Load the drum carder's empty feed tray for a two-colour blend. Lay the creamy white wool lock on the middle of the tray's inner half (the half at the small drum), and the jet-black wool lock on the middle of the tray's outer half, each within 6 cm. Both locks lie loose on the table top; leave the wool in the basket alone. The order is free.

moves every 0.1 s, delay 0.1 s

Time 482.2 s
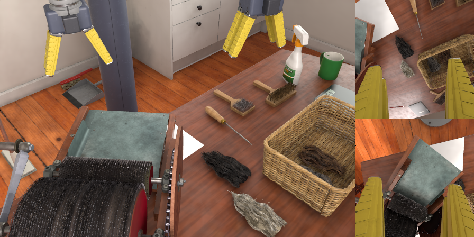C540 R439606427500600500592500539110e354562429 L548602439500600500592500539110e562560522

hold
R507502500 L498506504
R518506501 L495514511498500499500
R532510501498498499500 L493525518495499498500
R543512501496496498500 L490533524490497496500
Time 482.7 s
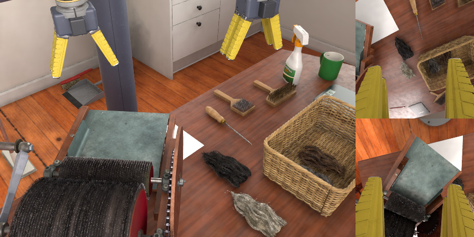C540 R446608427501600499592500540110e361564427 L546607443502600496592500540110e565566527

R550514501495495498500e546520496 L488539528487496494500e516547542
R552515501494495497500e548523499 L488541530485497493500
R552516500494494497500e546523503 L488541529484497493500
R552517499494494496500e545523505 L487540529484496492500
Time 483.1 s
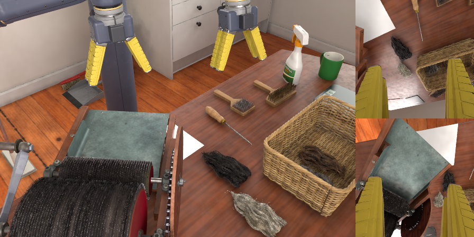C540 R468615427504600492588500547110e381572426 L541624456512596475590500544110e571586546

R553518498493494496500e544525509 L487541529485496492500
R552518498493493496500e542526512 L487541529485496492460
R551518498493493495500e540526514 L488540530485496491460
R551520497494494495500e539527517 L488540530485497491460
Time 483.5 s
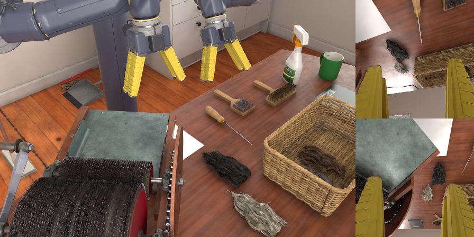C540 R491622426510598484583500555110e400582431 L536642468526586456587500550110e568605565

R551522497494494495500 L488540529485497491500
R550523497493494495500 L488540529485496490500
R548525496493494494500 L487538530485497490463e483528541
R547527495494494494500 L488537529486497491500e485522537
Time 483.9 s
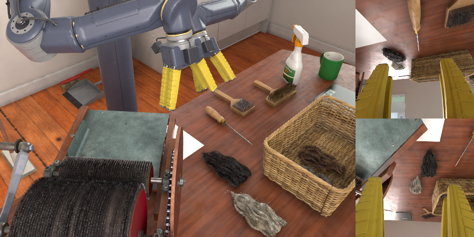C540 R509631424517596478579500561110e413590436 L531657480537572442584500554085e563617579

R546531495494493494500 L490532524490498494500e487516528
R544533494494493494500 L492524518495499496500e490511518
R539537493494494494500 L496514510
R534541492494494494500 L498506504
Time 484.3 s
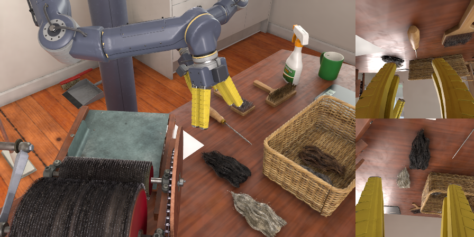C540 R531647421526593473572500569110e430598448 L527670489544562435583500556066e557625592

R524545492494494494500
R513548491495495495500 L501500500
R504542492496497496500
R498532494498498497500
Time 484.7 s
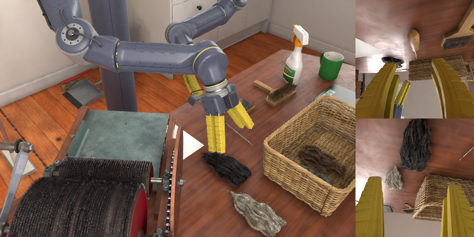C540 R538664418533589470567500574110e434603453 L527670490544562435583500556066e557625593

R497519497
R497508498
hold
hold
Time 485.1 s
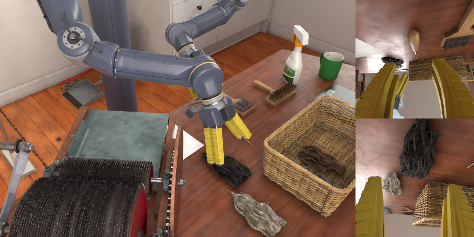C540 R537670417535588469566500575110e433606455 L527670490544562435583500556066e557625593

R501502499500500500487
R502511498e505499502
R504521497e510500506
R505530495e515502512
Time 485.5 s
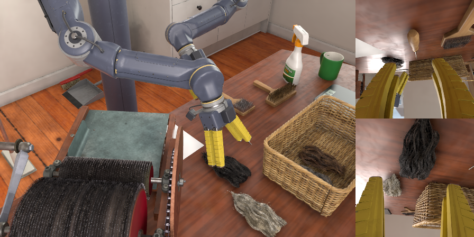C540 R538674416535588469566500575104e434606456 L527670490544562435583500556066e557625593

R506533495e519502516
R506530496499501499500e520501516
R505524496499501499460
R503514498500500500460
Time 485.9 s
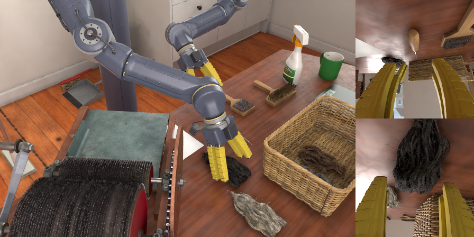C540 R540688414535588469567500574091e445606463 L527670490544562435583500556066e557625593

R501506499500500500460
R500501500500500500460
R499501500500500500470
hold
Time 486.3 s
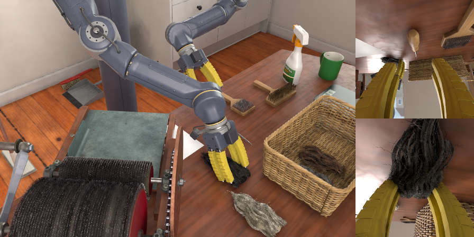C540 R541689414535588469567500575054e446605464 L527670490544562435583500556066e557625593

hold
hold
hold
R500490500
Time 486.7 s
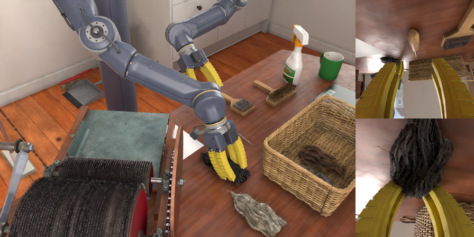C540 R541689414535588469567500575037e446606464 L527670490544562435583500556066e557625593

R500480499
R500470492
R499465485
R498462481500498500500
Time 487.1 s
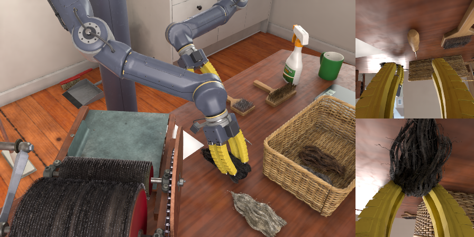C540 R540680412535588469567500575037e442605460 L527670490544562435583500556066e557625593

R497463482500497501500
R498471488501497501500
R498479493501497501500
R498490497
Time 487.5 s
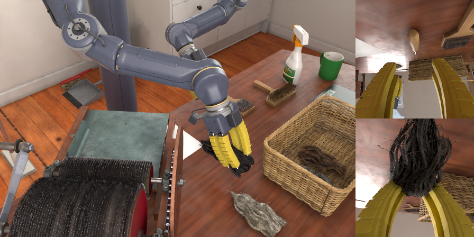C540 R539665405536589471563500577037e438599453 L527670490544562435583500556066e557625593

R500497499500499500500
hold
hold
hold
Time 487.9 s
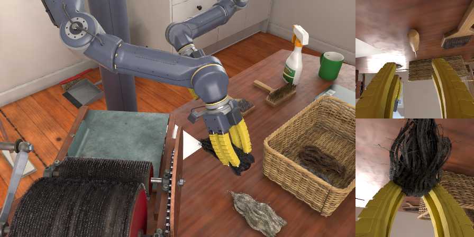C540 R539664405536589471563500578037e438598452 L527670489544562435583500556066e557625593

R497488498501498500500e494493491
R493474497501495501500
R487461499501492502500
R483455504502491502500
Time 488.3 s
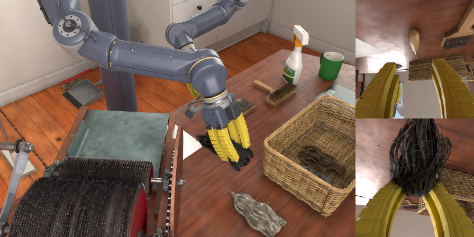C540 R537657405537589473559500581037e435596449 L527670489544562435583500556066e557625593

R476451508502490502500
R470454512502489503500
R464461516502489503500
R460467518502490503500
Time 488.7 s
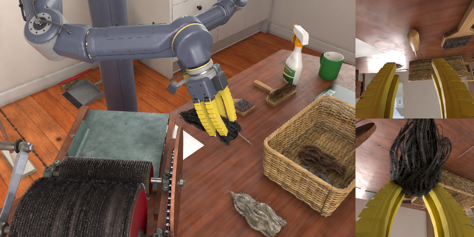C540 R524635410537591481544500590037e418590438 L527670490544562435583500556066e557625593

R455475520502490503500
R451482520502489503500
R447492520502489503500
R446500519502489504500
